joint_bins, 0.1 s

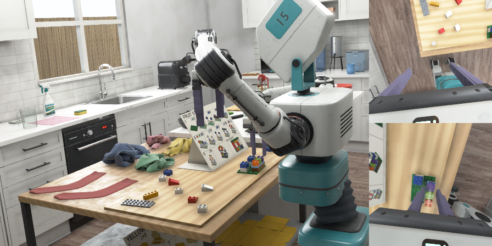R joints 111 75 -112 111 -86 86 -59, 402 -384 88, 0 0 -100, -100 -6 0, 38. L joints 154 40 -112 104 141 -101 60, 325 181 371, 0 0 -100, 0 -100 0, 128. Torso joints 374. Base. Camera -375 1425 657, 53 -82 -20, -85 -53 -8

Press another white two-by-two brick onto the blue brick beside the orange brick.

135 118 120 134 132 123 142 84 128 128 128 128 128 128 128 255 128 128 128 128
